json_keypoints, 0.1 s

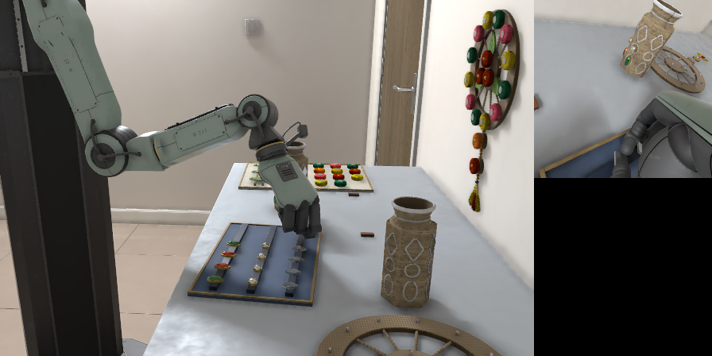R 489 371 28, -11 15 -98, 99 -8 -12, 3, tips 22 40 129, 24 70 131, 8 54 76, -14 52 67. Camera 1261 -188 431, -82 50 -29, 52 85 1
{"arm": {"points": [502.3, 352.6, 146.1, 477.8, 371.6, 29.6, 500.6, 369.7, 26.8], "thumb": [22.4, 39.9, 128.9], "index": [24.4, 70.3, 130.6], "middle": [8.2, 53.8, 76.2], "ring": [-13.6, 51.8, 67.1]}}

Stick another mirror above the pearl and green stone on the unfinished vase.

{"arm": {"points": [507.2, 370.9, 162.2, 485.6, 373.5, 43.8, 505.5, 373.5, 41.9], "thumb": [23.3, 46.9, 125.8], "index": [25.4, 64.3, 127.6], "middle": [8.2, 53.9, 76.2], "ring": [-13.5, 51.9, 67.0]}}
